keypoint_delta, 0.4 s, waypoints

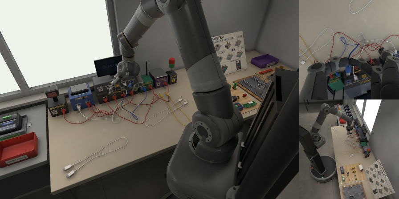R -126 616 850, -7 100 0, -100 -7 3, 0, tips 0 -12 158, 30 95 176, 0 8 161, -30 97 176. Base. Camera 816, -1 63 78, 100 2 0

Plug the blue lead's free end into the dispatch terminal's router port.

R516547586500501503501501493t500506497i500501500m500490494r500501500 B500500500
